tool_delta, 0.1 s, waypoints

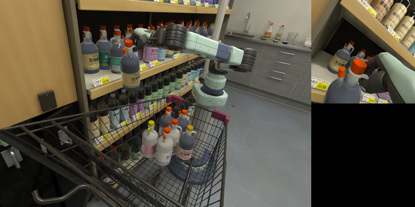R -83 190 776, -45 77 45, -49 -63 60, 0, tips 15 45 123, 25 51 124, 4 61 125, -12 54 122, -28 55 109. Camera 1311, 5 51 86, 100 -9 0

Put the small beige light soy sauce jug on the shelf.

R555539485490511480501t507521490i495484492m500493496r500500500l500501500
